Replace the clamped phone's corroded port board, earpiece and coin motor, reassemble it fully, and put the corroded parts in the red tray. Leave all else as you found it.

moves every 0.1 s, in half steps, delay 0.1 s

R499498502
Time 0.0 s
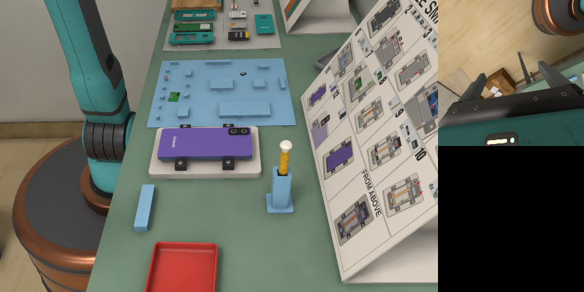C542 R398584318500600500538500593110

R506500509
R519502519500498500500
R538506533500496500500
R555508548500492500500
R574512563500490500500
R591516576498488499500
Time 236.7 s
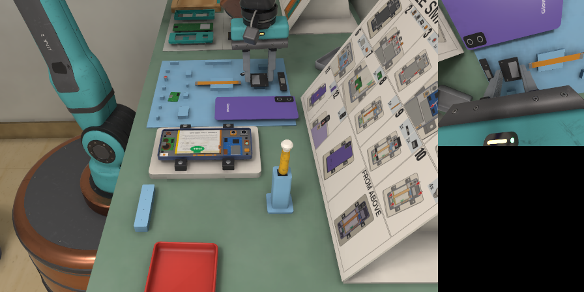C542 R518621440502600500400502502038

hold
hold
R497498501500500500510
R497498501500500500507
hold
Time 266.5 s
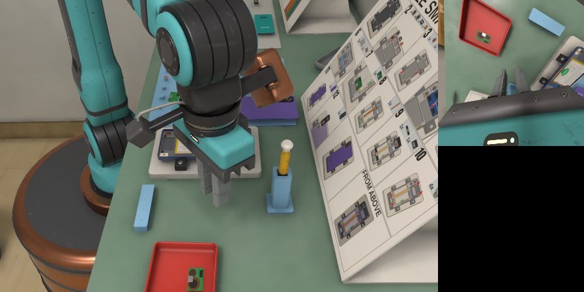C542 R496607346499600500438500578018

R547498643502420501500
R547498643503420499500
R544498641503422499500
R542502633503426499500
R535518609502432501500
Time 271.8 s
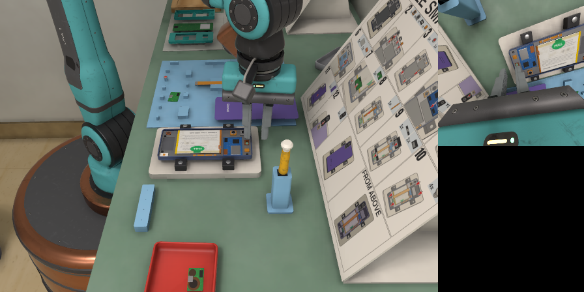C542 R512615386498600501401498517018

R494496501498584499500
R494496501499586497500
R494498501499586497500
R496496500499584497500
R496496500498584499500
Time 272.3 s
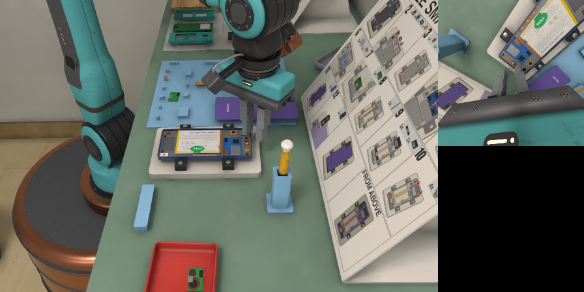C542 R511615386499600501425499567018

R496496500500584500500
R494496501498586499500
R494498501498584499500
R494496501498582499500
R496496500498576499500
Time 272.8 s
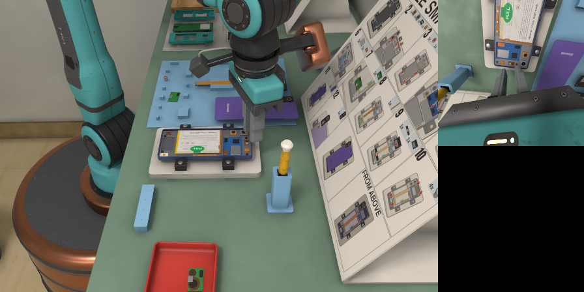C542 R511615385500600500473500596018

R496496500500554500500
R497498501500532500500
hold
R499498502
hold
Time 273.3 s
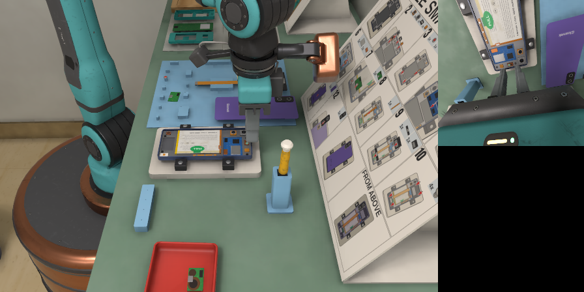C542 R510614385500600500502500600018

hold
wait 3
R497498501500474500500
R496498502500448500500
R496500502500426500500
R496500502501418498500
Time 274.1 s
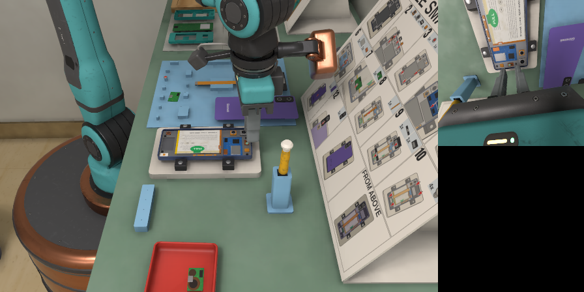C542 R510614385500600500488500599018

R496500502501416498500
R496500502500416500500
R496500502500416500500
R498500503502416501500
R496500502502416501500
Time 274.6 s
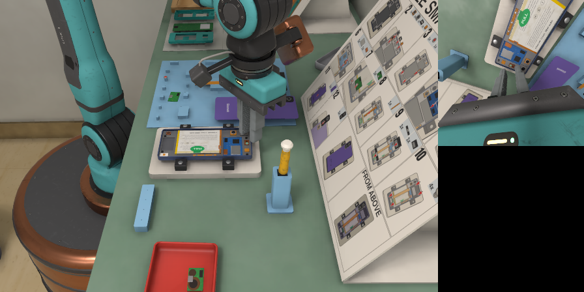C542 R510615386500600500437500578018

R496500502501416503500
R496498502499416502500
R496498502499416502500
R496500502500418500500
R496500502502424501500
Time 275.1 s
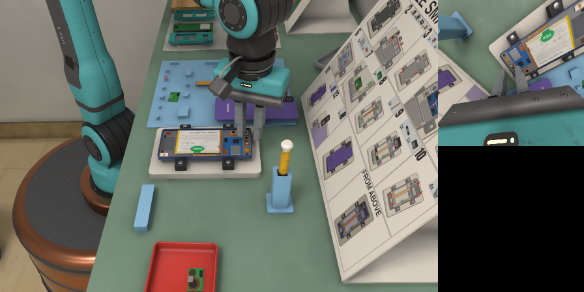C542 R509615386499600500405499532018

R496500502502444501500
hold
hold
hold
hold
